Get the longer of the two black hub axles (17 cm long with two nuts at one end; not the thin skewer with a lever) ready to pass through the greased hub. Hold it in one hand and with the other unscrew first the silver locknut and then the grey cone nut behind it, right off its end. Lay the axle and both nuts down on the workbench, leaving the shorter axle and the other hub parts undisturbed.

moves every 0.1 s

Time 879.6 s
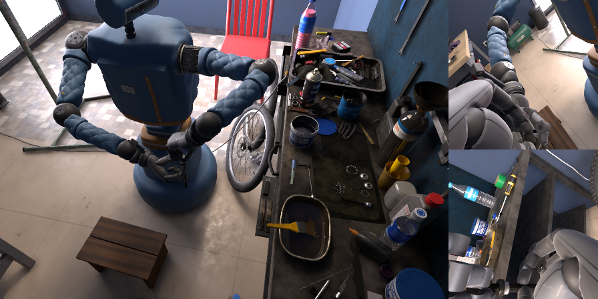C550 R467698395597497524523544413000t517537607i524552609m506545563r486543556e349683446 L466684396500600500596500471004t516464622i525439624m506448621r487459562e531636448

L498497503500452500500t503492498i499507498m500498501r500500497
L498498503500456500500t502494498i499506498m500497501
L498499502499459500500t502497500i500505499m500497502r500499497
L498498502499462500500t502498500
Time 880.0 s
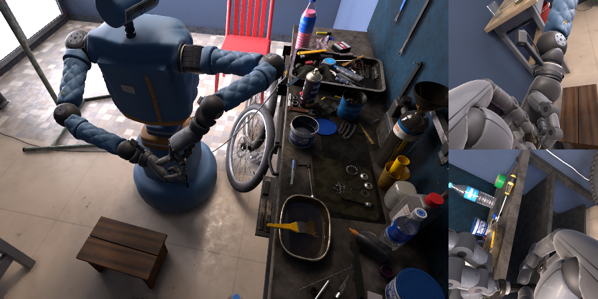C550 R467698396597497524523544413000t516537607i524552609m506545563r486543556e349684446 L466684396500600501592500539006t516465623i525439625m506446623r487459558e540638460

L498498502499464500500m500498501e506506509
L498498502499464500500m500501500r500499500e503508503
L498498501500463500500t501497499m500501500r500500502
L498498501500463499500t501498499i500503499m500500501r500500503e497499492
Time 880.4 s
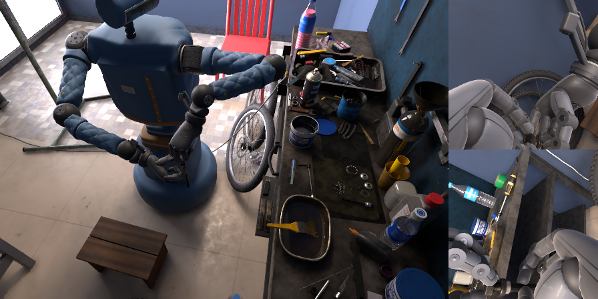C550 R467698396597497524523544413000t516537607i524552609m506545563r486543556e348684446 L466684396499600501551500586008t517467623i525440625m506445624r487458558e542641463

L498498502500462499500t501499500r500501504
L498498501499459499500i500502500m500499500
L498498500499457499500m500499500r500501503
L498498500500453499500i500501500r500501503
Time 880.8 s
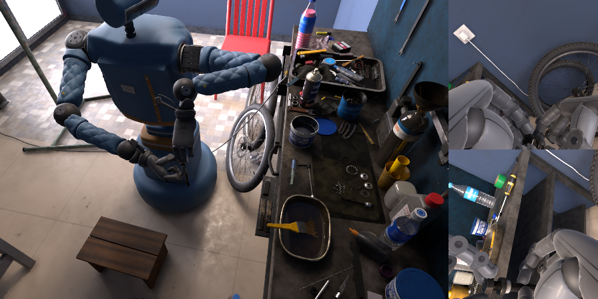C550 R467698395597496524523544413000t516537607i524552609m506545563r486543556e349684446 L465684396499600501490499599010t517468624i525440625m506444624r487459562e537636455

L499498501500450499500
L499498500500448499500t500499500r500500502
L499498500500446499500e455481466
L498498501500446498500r500500501e451476472
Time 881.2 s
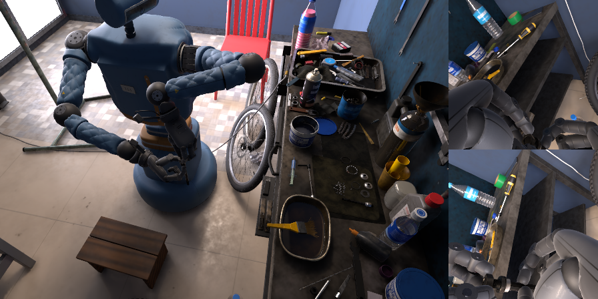C550 R467698395597496524523544413000t517537607i524552609m506545563r486543556e349684446 L465684395498600500421498561010t516468624i525440625m506443624r487459564e521627441

L499498501501446498500r500500501e452473480
L499498501500446499500e457479485
L500498501500448499500e461484488
L500497501500466499500
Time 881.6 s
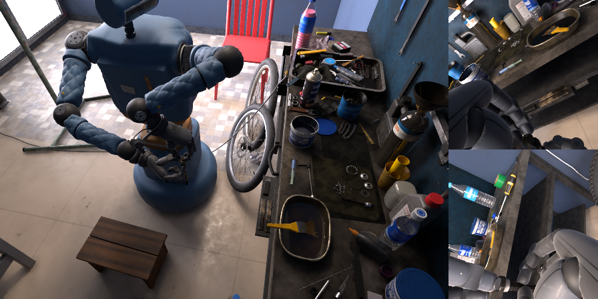C550 R467699395597497524523544413000t517537607i524552609m506545563r486543556e349684446 L465684395499600500400499495010t516468624i525440625m506443625r487460565e503617435

hold
hold
hold
Li500501500
L499498501500500499500t500499500
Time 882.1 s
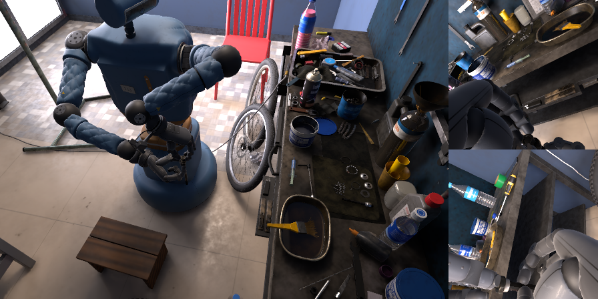C550 R467698395597497524523544413000t517537607i524552609m506545563r486543556e349683446 L465684395500600500401500484010t516468624i525439625m506443625r487460565e501617434

Lt500501500i500499500
L499499501500504500500t500502500m500498500
L499499501500523500500t500503500i500498500m500497500
L499498502500543500500t500503500i500497500m500497500e520497512
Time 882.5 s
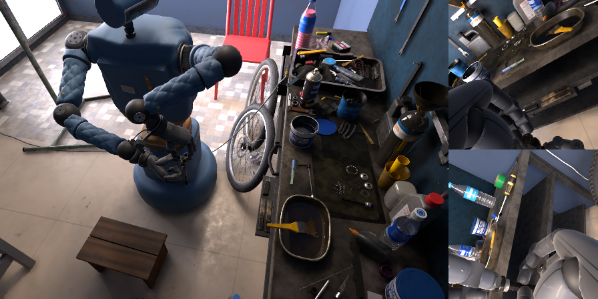C550 R467698395597497524523544413000t517537607i524552609m506545563r486543556e349683446 L465684395500600500400500499014t516470624i525438625m506441625r487460565e503617435

L499498502500552500500t500505500i501495500m500494500
L499498502500554500500i500495500m500493500r500500501
L498498502500554500500t500502500m500493500
L498498502500554500500i500499500m500496500r500500501
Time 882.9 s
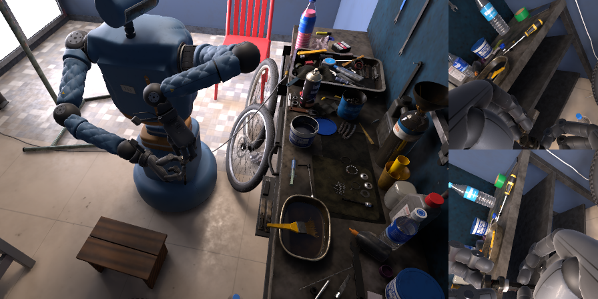C550 R467698396597497524523544413000t517537607i524552609m506545563r486543556e349683446 L465684395500600500424500565023t516474624i525433625m506435625r487460566e519620444

L499498502500553500500r500500501
L500499502500551500500t501500500
L500499502500548500500
L500499502500545500500
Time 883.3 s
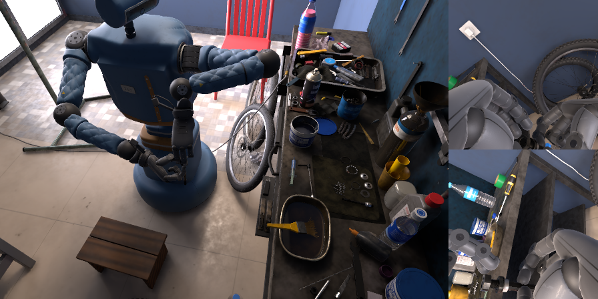C550 R467698396597497524523544413000t517536607i524552609m506545563r486543556e349683446 L465684396501600500502500600025t517474624i525433625m506433625r487460567e536633456

L501499502500543501500
L501498501500541500500
L500498501500539500500
L500499501500538500500
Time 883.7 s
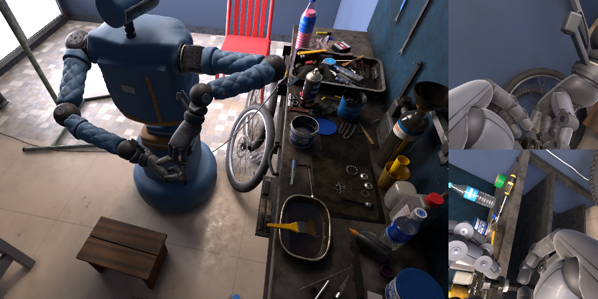C550 R467698396597497524523544413000t517536607i524552609m506545563r486543556e349683446 L465684396500600500561500580025t517474624i525433625m506433625r487460567e542642462

L500499501500539500500
L500498501500539500500e494505486
L500498501499541500500
L500499502499543500500
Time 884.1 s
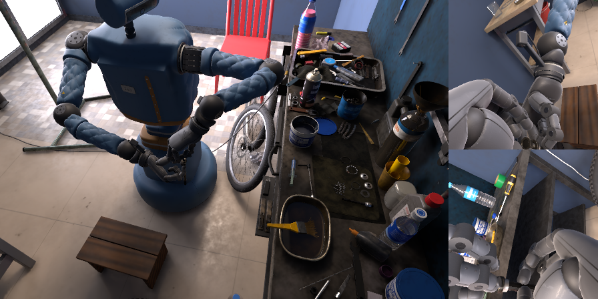C550 R467698395597497524523544413000t517536607i524552609m506545563r486543556e349683446 L466684396500600500595500531025t517474624i525433625m506433625r487460567e540644458

L500498501500545500500
L500499501500549499500
L499499501500553499500
L499499501500554500500e462494462
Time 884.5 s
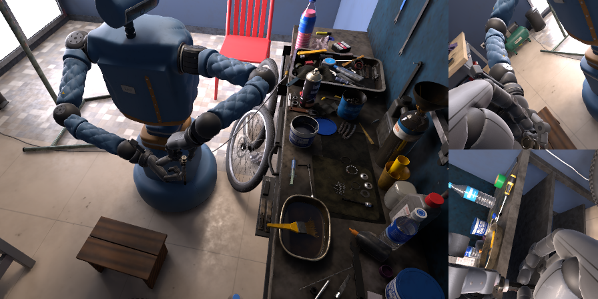C550 R467698395597497524523544413000t517536607i524552609m506545563r486543556e349683446 L466684396500600500591500459025t517474624i525433625m506433625r487460567e529643444

L499499500500555500500
L499498501499555500500e459494469
L499499501499552499500
L500499501499547499500e467491481
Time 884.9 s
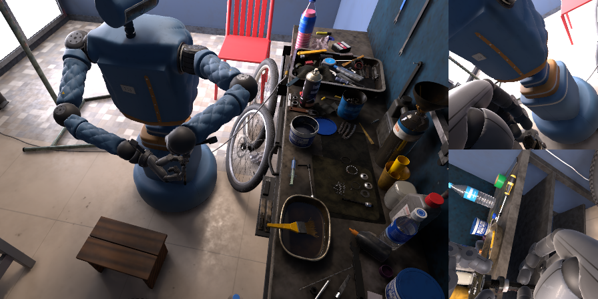C550 R467698395597497524523544413000t517536607i524552609m506545563r486543556e349683446 L466684395499600500532500405025t517474624i525433625m506433625r487460567e514640431

L499499500500544499500e469476489
L499497500499546499500e467463495
L499497501499550499500e471464500
L499498502500537499500e481480500
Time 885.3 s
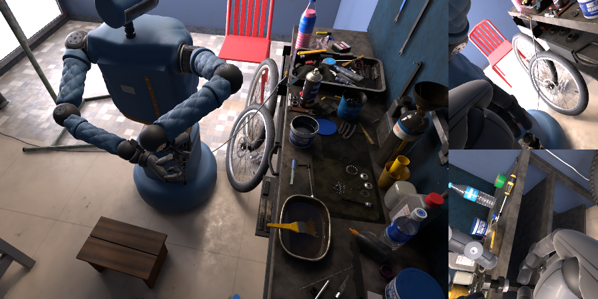C550 R467698395597497524523544413000t517536607i524552609m506545563r486543556e349683446 L466684395500600500462500408025t517474624i525433625m506433625r487460567e502627429

L500499501500515500500
hold
hold
L498498502t500498500i500503500m500501500
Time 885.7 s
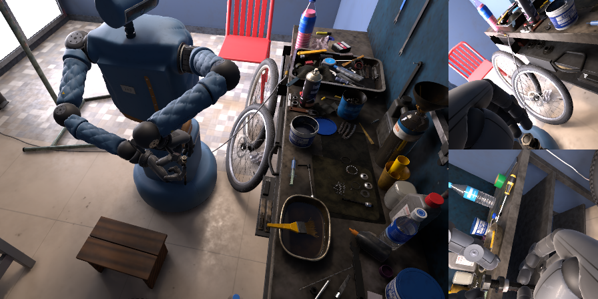C550 R467698395597497524523544413000t517536607i524552609m506545563r486543556e349683446 L466684395500600500450500413025t517474624i525433625m506433625r487460567e500625429

L498498503t500494500i499507500m500505500
hold
L499499502499496500500t500494500m500505500
L499499502499477500500t500498499i500503499m500501500e502502500
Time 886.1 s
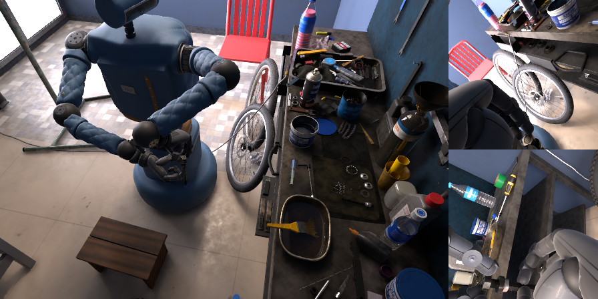C550 R467698395597497524523544413000t517537607i524552609m506545563r486543556e349683446 L466684395500600500451500413015t517469624i525438625m506437625r487460567e501625429

L500499502500456500500t500493498i500506498m500503499r500500499
L501498501500447500500t501491497i499507498m500503498r500500497e517507505
L500499502500446500500
L500498503500446500500t502490497m500502499r500500497e535518513
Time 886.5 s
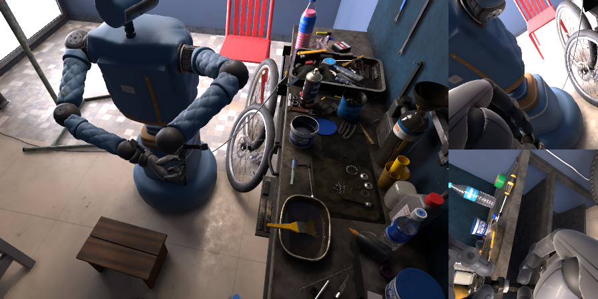C550 R467698395597497524523544413000t517536607i524552609m506545563r486543556e349683446 L466684395500600499514499401010t516467623i525440625m506440623r487460565e509627433

L500498503500447501500i499507498r500500497e540523517
L500498502500446501500m500502500r500500497
L499497503500446500500m500501500r500500497
L499497503500446500500t501492498r500500497
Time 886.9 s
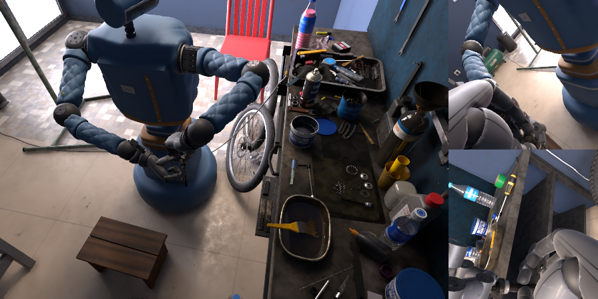C550 R467698395597497524523544413000t517537607i524552609m506545563r486543556e349683446 L466684396500600500588500452009t517466623i525440625m506442623r487459561e527635444

L498498502500447500500t501493498e530506533
L498499502499452500500t502494498i499506498m500499500r500499497
L498498502499456500500
L499498502500459500500t502495499i500505499r500499499
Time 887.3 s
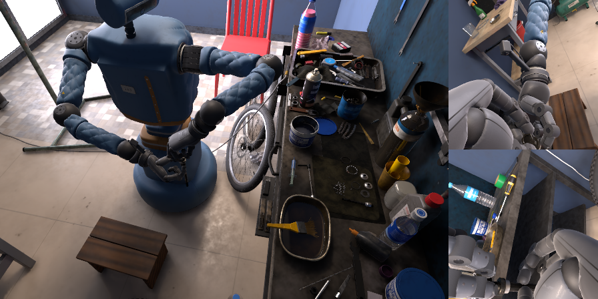C550 R467698396597497524523544413000t517537607i524552609m506545563r486543556e348683446 L466684396500600500597500525010t516467623i525440625m506441623r487459558e539638458

L498498502500462500500t502494499r500499500
L498498502500464500500t502492498i500506498r500499500
L498498502500464500500r500499499e504507503
L499499502500463500500t502493498
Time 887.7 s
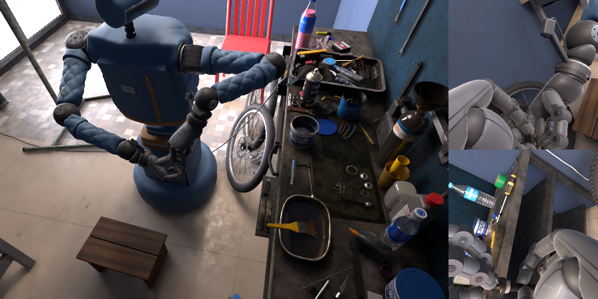C550 R467698395597496524523544413000t517537607i524552609m506545563r486543556e349684446 L465684396500600500569500573010t516467623i525440625m506441623r486458557e542640463

L499499501500462500500e496503491
L498498501500460500500r500500501
L498499501500457500500
L498498501500455500500
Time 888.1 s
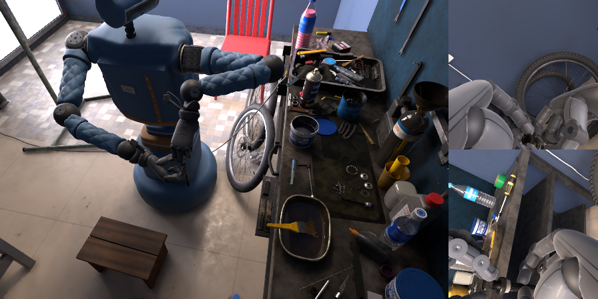C550 R467698395597496524523544413000t517537607i524552609m506545563r486543556e349684446 L465684396500600500514500599010t516467623i525440625m506441623r486457557e539638458

L498498501500452500500
L499498500501449499500e462472465
L499498500501447499500
L499498501500446499500e454478468
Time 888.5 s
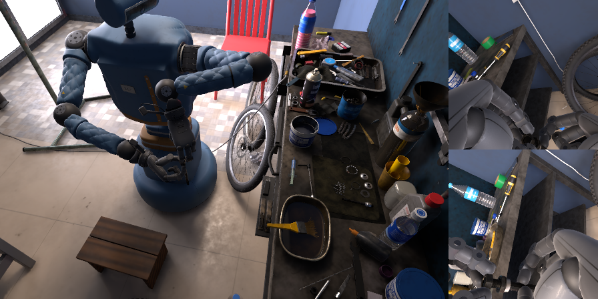C550 R467698395597496524523544413000t517537607i524552609m506545563r486543556e349684446 L465684395499600500442500582010t516467623i525440625m506441623r486457558e524628444

L499499501501445499500e453477474
L500498501501445499500e452476480
L500498501501445499500e456479485
L499498501500449500500e462484489
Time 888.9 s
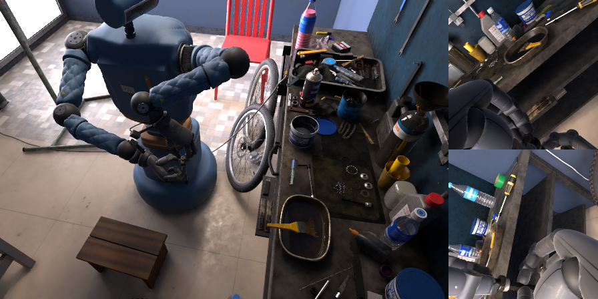C550 R467698395597497524523544413000t517537607i524552609m506545563r486543556e349683446 L465684395500600500401500512010t516466623i525440625m506441623r486457558e506618436

L499498501500468499500i499507498m500501500r500500499
hold
L500498502500499500500t503493498
hold
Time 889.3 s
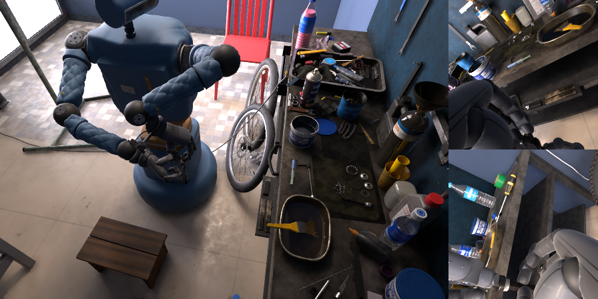C550 R467698395597497524523544413000t517537607i524552609m506545563r486543556e349683446 L465684395500600500401500484009t517466623i525440625m506441623r486457557e501616434

Lt502495499i500505499
Lt500498500i500502500
Lt499501500i500500499m500499500
Lt499502500i500499500m500498500
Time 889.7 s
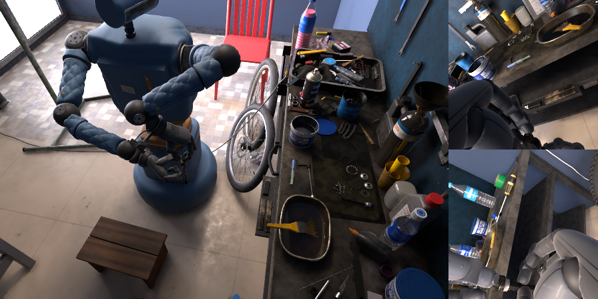C550 R467698395597497524523544413000t517537607i524552609m506545563r486543556e349683446 L465684395500600499401500484010t517467623i525439626m506441623r486457557e501616434

L499499501500504501500i500498499m500497500
L499499501500523501500t500503500i500498500m500497500
L499498502500543500500t500505500i501494500m500495501r500501502e519498511
L499497503500552499500i501494500m500495501r500501505
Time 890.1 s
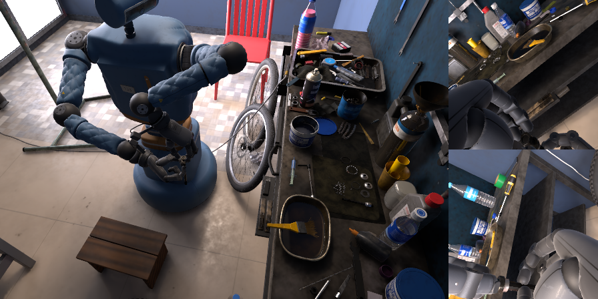C550 R467698395597497524523544413000t517537607i524552609m506545563r486543556e349683446 L465684395499600500404499528019t517471623i525434625m506437624r487458558e506616437

L499498503500554500500i500496499r500501505e536505520
L499499502500554500500i500499499r500501506e543517521
L499499502499554500500i500501500m500499501r500501505
L500499502499553500500r500501504
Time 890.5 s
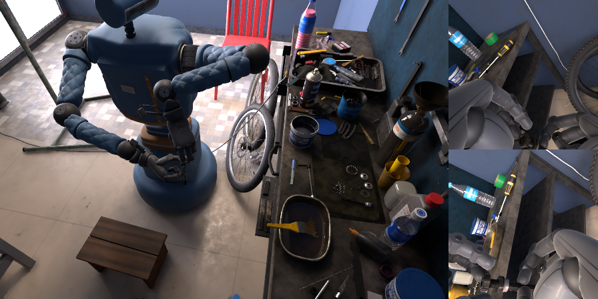C550 R467698395597497524523544413000t517536607i524552609m506545563r486543556e349683446 L465684395499600500447500585023t516473623i525432624m506434624r487459564e524622447

L500497502500551500500m500499500
L500498502500548500500r500500501
L500498502499545500500r500500501
L500499502499543500500
